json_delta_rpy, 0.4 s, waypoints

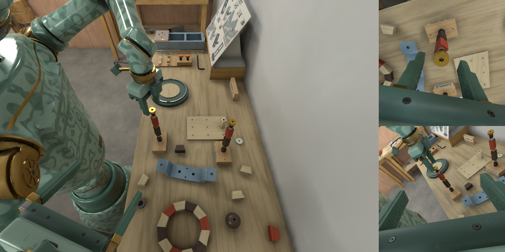R 261 -328 391, 54 77 -33, 73 -63 -28, 110. L 380 -40 252, -1 1 -100, 72 69 0, 50. Base. Camera 367 -473 705, 19 56 -81, 95 -32 0

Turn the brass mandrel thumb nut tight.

{"right": {"position": {"x": -0.2, "y": 0.2, "z": 0.1}}, "left": {"position": {"x": 23.8, "y": 27.0, "z": 46.4}, "rotation": {"roll": -0.1, "pitch": -0.3, "yaw": 10.2}}, "base": {"forward": -0.1, "left": 0.2, "turn_left": 0.0}}
